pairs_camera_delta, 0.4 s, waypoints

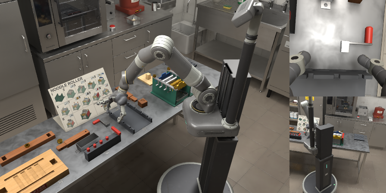R -208 119 1811, -37 85 38, -70 -52 49, 89, tips 0 -64 176, 30 125 157, 0 48 177, -30 124 157. Base. Camera 2115, 1 -81 -59

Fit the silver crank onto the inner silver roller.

position x=-43 y=+24 z=+27 rotation rx=+15.6 ry=+8.7 rz=-0.7 grip=-32 thumb thumb_x=+0 thumb_y=+15 thumb_z=+0 index index_x=+0 index_y=-1 index_z=+0 middle middle_x=+0 middle_y=-19 middle_z=-17 ring ring_x=+0 ring_y=+0 ring_z=+1 | base forward=+0 left=+0 turn_left=+0.0
